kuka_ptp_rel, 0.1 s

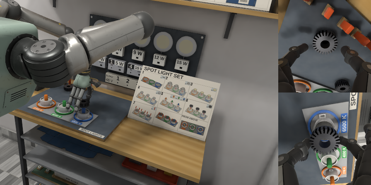R joints 111 29 -114 124 -69 8 6, 422 -121 112, 0 -1 -100, -100 7 0, 49, tips 0 -34 144, 23 79 145, 0 33 146, -23 84 143. L joints 103 13 -126 66 -63 24 -94, 650 141 66, 0 -1 -100, 51 -86 1, 65, tips 0 42 145, 23 -102 129, 0 -40 147, -23 -101 131. Torso joints 701. Base. Camera -389 -651 626, 87 27 -41, 35 -93 13

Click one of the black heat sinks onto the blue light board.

R: PTP_REL {A1 -0.44, A2 0.00, A3 -0.15, A4 -0.39, A5 0.08, A6 -0.31, A7 0.61}
R: GRIP(34.5)
L: PTP_REL {A1 -0.51, A2 -0.18, A3 -0.05, A4 -0.16, A5 0.32, A6 -0.31, A7 0.17}
L: GRIP(65.4)
